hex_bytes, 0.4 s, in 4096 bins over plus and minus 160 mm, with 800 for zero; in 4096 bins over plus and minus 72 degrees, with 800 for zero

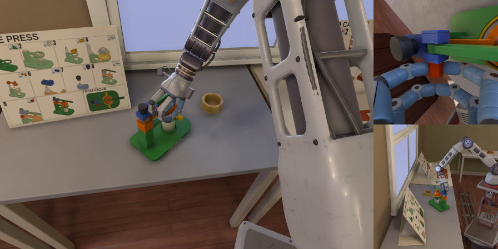R -50 540 477, -44 80 -42, 52 60 60, 15, tips 18 -15 131, 18 16 130, -18 5 130, -18 -6 130. Base. Camera 1565, 5 76 64, 100 -6 0

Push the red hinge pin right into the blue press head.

7F68017C6800800800DC77FF7AD81E8068608238008598278007AC827800800800
